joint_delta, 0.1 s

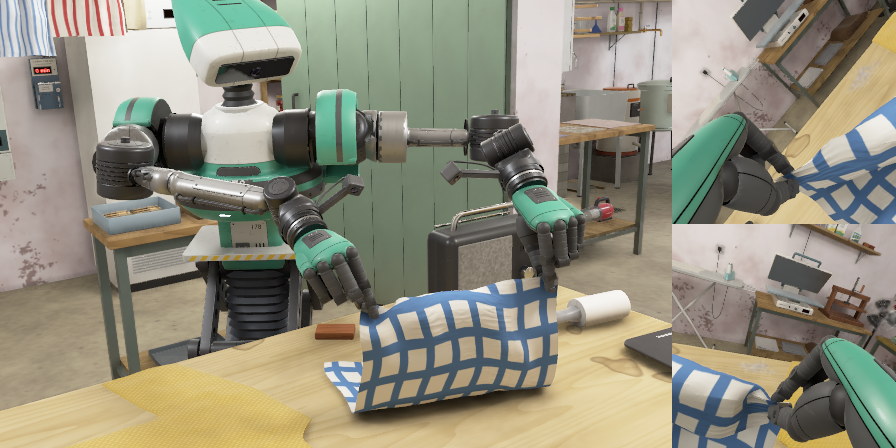R joints 95 -9 -97 59 -143 39 -90, 609 272 1051, 28 47 -84, 89 20 41, 0, tips 15 35 125, 18 48 125, 6 45 63, -10 43 56, -22 42 51. L joints 36 88 -26 99 61 -53 33, 538 518 1062, 20 12 -97, -94 -25 -23, 0, tips 15 -37 125, 17 -52 126, 6 -45 63, -10 -43 56, -22 -42 51. Torso joints 283. Camera 1465 299 1396, -96 -7 -25, -6 100 -4

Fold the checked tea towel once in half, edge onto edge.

R443470491419364427583500t502520493i503481491m500500501r500500500l500500500 L513419497441450497466500t502480493i504520491m500500500r500500500l500500500
